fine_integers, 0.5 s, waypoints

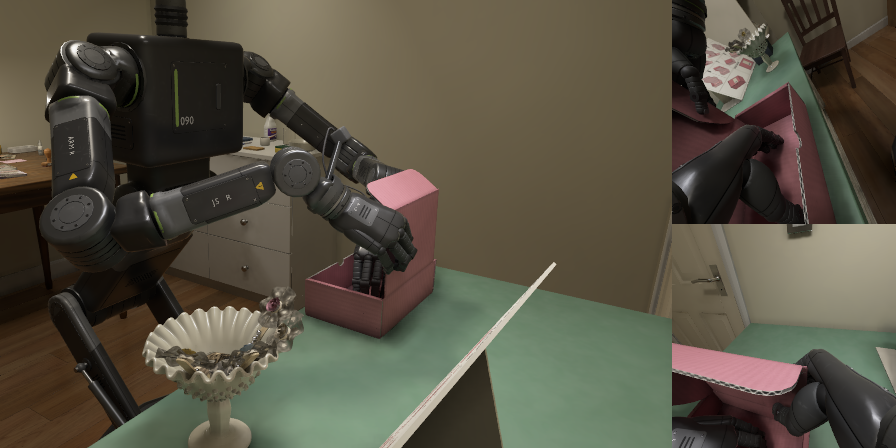R 558 -58 921, 2 65 -76, 100 -4 -1, 14, tips 13 29 123, 18 57 125, 4 59 124, -12 62 120, -28 55 109. L 467 26 795, 2 -2 -100, -28 96 -2, 96, tips 15 9 123, 21 -104 125, 4 -106 125, -12 -104 122, -28 -103 103. Base. Camera 883 -808 1209, -48 83 -29, 86 51 3
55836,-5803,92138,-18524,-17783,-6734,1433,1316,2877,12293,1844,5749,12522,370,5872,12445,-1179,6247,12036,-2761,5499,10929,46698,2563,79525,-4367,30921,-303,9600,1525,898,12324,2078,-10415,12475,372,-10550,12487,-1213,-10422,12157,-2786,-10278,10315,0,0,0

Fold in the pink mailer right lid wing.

55890,-5780,92039,-18527,-17774,-6725,5158,1620,777,12370,2087,7548,12547,370,7472,12545,-1281,7534,12197,-2774,7715,10848,46482,2784,78570,-4371,31054,69,8397,1483,631,12331,2073,-10437,12482,407,-10058,12700,-1209,-10440,12153,-2829,-10249,10310,6,-17,-3
